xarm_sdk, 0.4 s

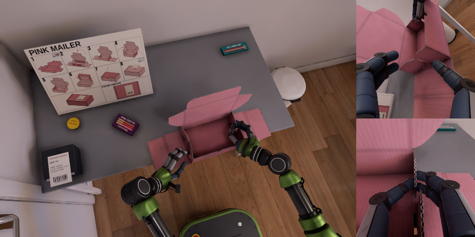R 586 -113 808, 91 -2 -41, 2 -99 10, 0, tips 0 -8 144, 12 7 147, -12 5 146. L 506 147 843, 51 -83 -25, -47 -2 -88, 58, tips 0 38 146, 12 -37 147, -12 -37 147. Base. Camera 348 259 1770, 32 -14 -94, -28 -96 5
right.set_servo_cartesian([586.0, -113.2, 807.5, 165.9, -64.8, 14.2])
right.set_gripper_position(0)
right.move_thumb(0.0, -7.8, 144.3)
right.move_index(11.5, 6.9, 146.8)
right.move_middle(-11.5, 5.5, 145.9)
left.set_servo_cartesian([505.5, 147.0, 843.1, -105.9, -23.5, -142.0])
left.set_gripper_position(389)
left.move_thumb(0.0, 38.1, 145.5)
left.move_index(11.5, -36.7, 146.6)
left.move_middle(-11.5, -36.7, 146.5)
base.move(0.0, 0.0, 0.0)

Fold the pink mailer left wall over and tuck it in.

right.set_servo_cartesian([586.3, -113.7, 801.0, 163.3, -65.2, 16.0])
right.move_thumb(0.0, 12.7, 133.2)
right.move_index(11.5, -23.1, 126.8)
right.move_middle(-11.5, -6.6, 140.2)
left.set_servo_cartesian([498.1, 203.5, 843.6, -93.9, -66.3, -113.9])
left.set_gripper_position(390)
left.move_thumb(0.0, 37.8, 145.5)
left.move_index(11.5, -36.2, 146.5)
left.move_middle(-11.5, -36.2, 146.4)
base.move(-0.1, 0.0, 0.0)
